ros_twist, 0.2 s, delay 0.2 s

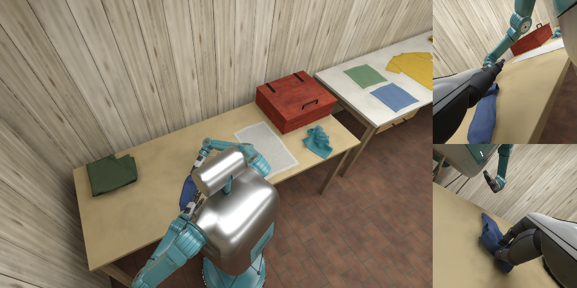R 457 -156 828, -9 52 -85, -15 84 53, 2, tips 15 37 125, 21 54 126, 1 54 126. L 273 10 851, -3 -49 -87, -50 76 -41, 29, tips 56 -104 74, 27 -144 96, 4 -153 102. Base. Camera -281 397 2299, 43 -44 -78, -75 -66 -4

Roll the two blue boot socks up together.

right_twist: {linear: {x: 0.003, y: -0.006, z: 0.036}, angular: {x: -0.52, y: -0.13, z: 0.11}}
right_gripper: {position: 0.000}
right_thumb: {thumb_x: 0.000, thumb_y: 0.000, thumb_z: 0.000}
right_index: {index_x: 0.000, index_y: 0.000, index_z: 0.000}
right_middle: {middle_x: 0.000, middle_y: 0.000, middle_z: 0.000}
left_twist: {linear: {x: -0.039, y: 0.029, z: 0.005}, angular: {x: -0.05, y: 0.05, z: 0.02}}
left_gripper: {position: 0.029}
left_thumb: {thumb_x: 0.000, thumb_y: 0.000, thumb_z: 0.000}
left_index: {index_x: 0.000, index_y: 0.000, index_z: 0.000}
left_middle: {middle_x: 0.000, middle_y: 0.000, middle_z: 0.000}
cmd_vel: {linear: {x: 0.000, y: 0.000}, angular: {z: 0.00}}
